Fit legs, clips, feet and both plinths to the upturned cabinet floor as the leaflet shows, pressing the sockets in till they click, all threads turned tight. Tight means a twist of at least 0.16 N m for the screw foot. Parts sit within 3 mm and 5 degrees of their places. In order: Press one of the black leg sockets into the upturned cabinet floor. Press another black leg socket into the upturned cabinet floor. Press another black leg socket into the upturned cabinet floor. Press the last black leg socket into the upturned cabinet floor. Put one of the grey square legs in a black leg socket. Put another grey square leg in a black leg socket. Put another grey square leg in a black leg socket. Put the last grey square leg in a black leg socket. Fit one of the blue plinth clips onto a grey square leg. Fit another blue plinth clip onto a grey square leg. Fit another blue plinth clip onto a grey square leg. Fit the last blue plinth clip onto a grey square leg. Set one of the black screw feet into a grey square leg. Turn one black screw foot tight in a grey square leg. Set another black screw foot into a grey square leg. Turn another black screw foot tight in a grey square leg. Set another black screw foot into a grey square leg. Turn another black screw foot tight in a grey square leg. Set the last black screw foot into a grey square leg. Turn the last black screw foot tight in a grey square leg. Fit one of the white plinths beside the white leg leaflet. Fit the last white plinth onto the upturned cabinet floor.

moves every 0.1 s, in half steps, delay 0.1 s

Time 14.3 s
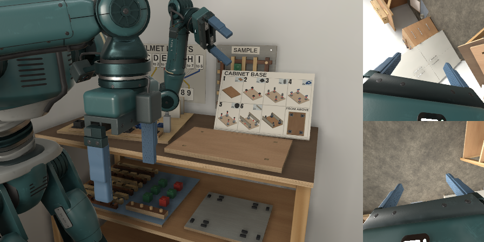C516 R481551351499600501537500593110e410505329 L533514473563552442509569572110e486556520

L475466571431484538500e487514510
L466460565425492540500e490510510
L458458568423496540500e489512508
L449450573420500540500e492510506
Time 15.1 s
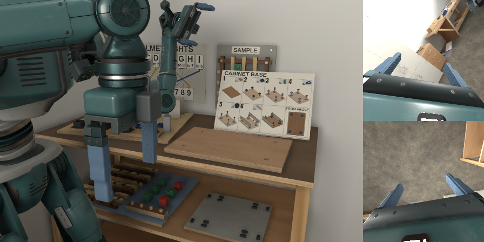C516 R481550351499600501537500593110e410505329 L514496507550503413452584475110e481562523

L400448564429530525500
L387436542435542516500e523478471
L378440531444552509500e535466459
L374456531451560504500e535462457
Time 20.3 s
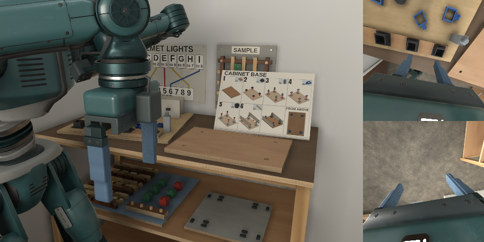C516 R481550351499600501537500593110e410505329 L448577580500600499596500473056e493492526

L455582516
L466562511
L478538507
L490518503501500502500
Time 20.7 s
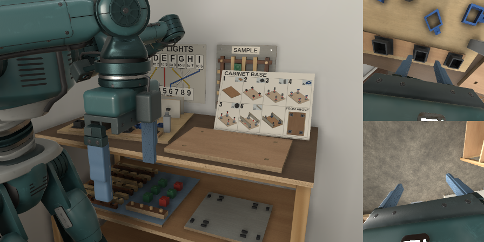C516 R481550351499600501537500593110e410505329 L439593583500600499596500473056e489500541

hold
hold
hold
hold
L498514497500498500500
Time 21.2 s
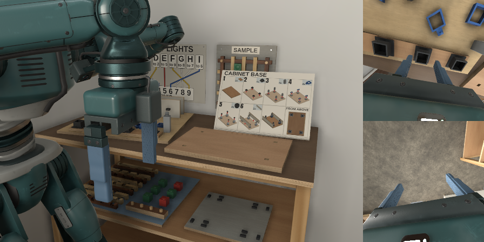C516 R481551351499600501537500593110e410505329 L438595583500600500596500473056e489501543

L495528494
L495542494
L496546495
L498540497
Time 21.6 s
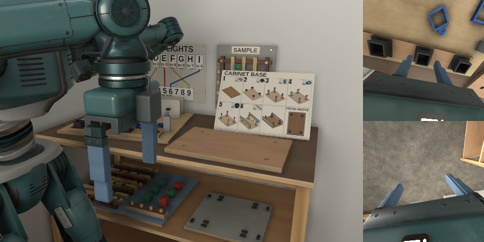C516 R481550351499600501537500593110e410505329 L438600582500600500596500474056e487502545

L499526498
L500514500
hold
hold
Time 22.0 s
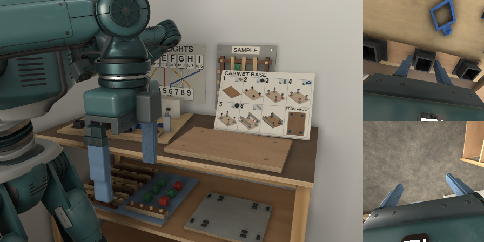C516 R481550351499600501537500593110e410505329 L437606582500600500596500474056e486505549

L502498499500500500474
hold
L500500500
hold
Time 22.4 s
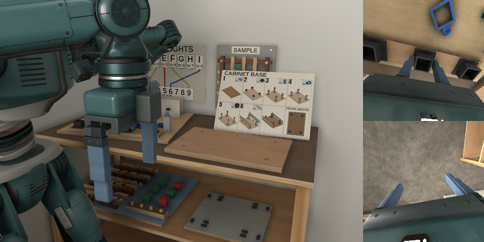C516 R481550351499600501537500593110e410505329 L438606582500600500596500474043e486505548

hold
hold
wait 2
L500478500
L503450500
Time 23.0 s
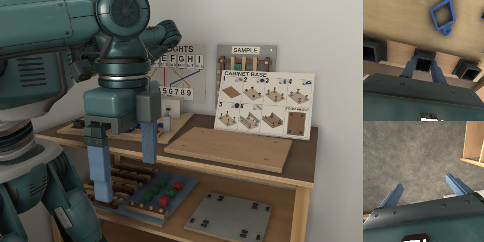C516 R481550351499600501537500593110e410505329 L438606582500600500596500474038e486505548

L516420498500502500500
L532402496500504500500
L565406494500504500500
L597424493499506498500
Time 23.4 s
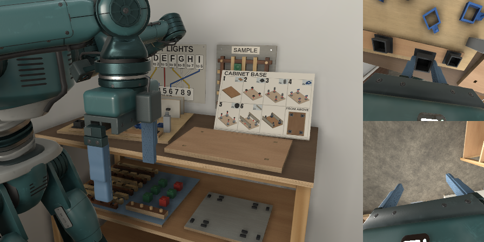C516 R481550351499600500537500593110e410505329 L442588582500600501596501472038e490499539

L620452493499508498500
L630476494500508500500
L634492493500508500500
L636498492500508500500
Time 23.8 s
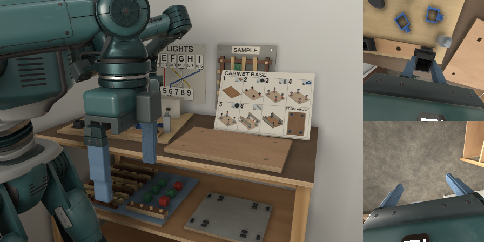C516 R481550351499600500537500593110e410505329 L468579580500600500594500467038e495493519

L633502491500506500500
L633504491499506498500
L633516491499508498500
L627530493502508499500
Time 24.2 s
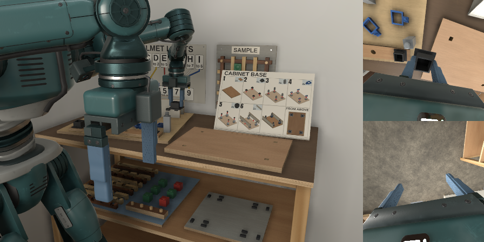C516 R481550351499600501537500593110e410505329 L497580578500600500592500462038e497497509

L608554495502506499500
L580572498500504497500
L544570499
L518552501
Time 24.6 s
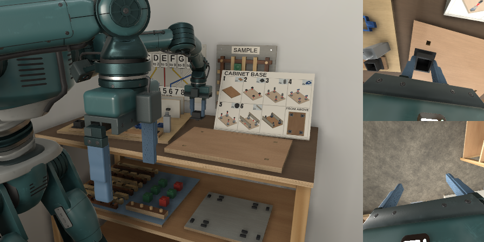C516 R481550351499600501537500593110e410505329 L517592577500600500591500458038e499507509

L504526502
hold
hold
hold
L500500500
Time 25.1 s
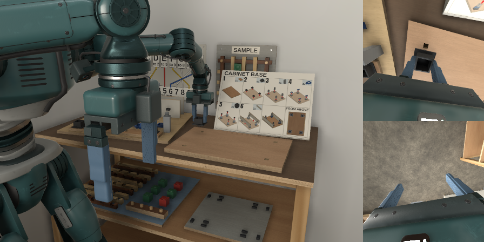C516 R481550351499600501537500593110e410505329 L519597577500600500591500458038e499511511

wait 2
L506510515500502500500
L514520529
L515532531
L512534523500500500500
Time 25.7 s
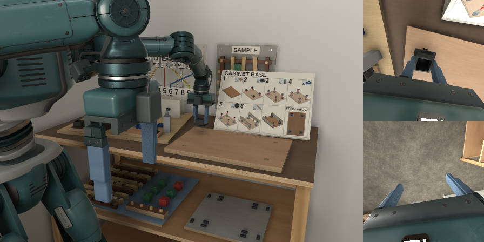C516 R481550351499600501537500593110e410505329 L520600581500600500590500457038e499514515

L506526511
L502518503
L500514500
L500512500
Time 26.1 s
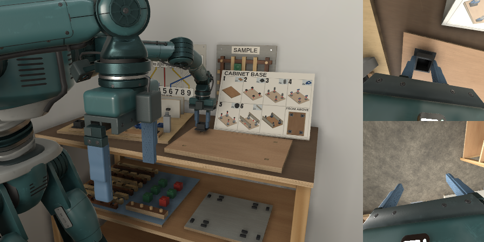C516 R481550351499600501537500593110e410505329 L522605583500600500590500457038e498518519

L498512501
L498514501
hold
hold
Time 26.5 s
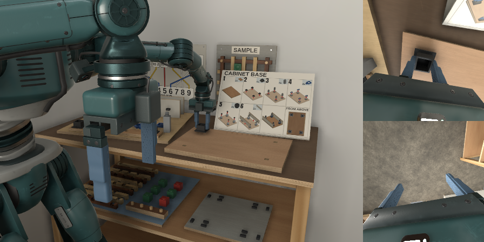C516 R481551351499600501537500593110e410505329 L522606583501600500590500457038e498519519

L500514500
L500518500
L500520503
L500522503
hold
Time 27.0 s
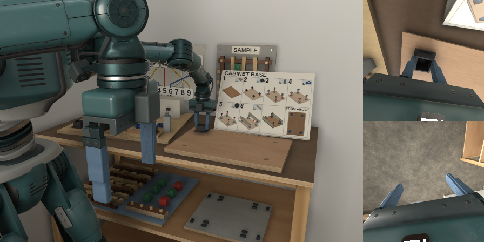C516 R480551351500600501537500593110e410505329 L522607583500600500590500457038e498520519

hold
hold
L498506501
L498500501
L498498501
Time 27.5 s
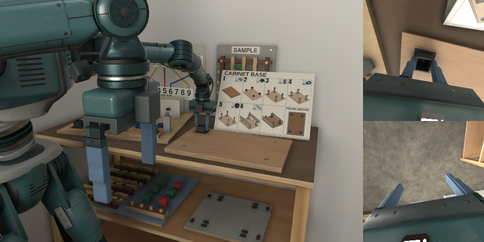C516 R481551351499600501537500593110e410505329 L522608583500600500590500457038e498520519

hold
hold
L498498501500500500514
hold
L500496500
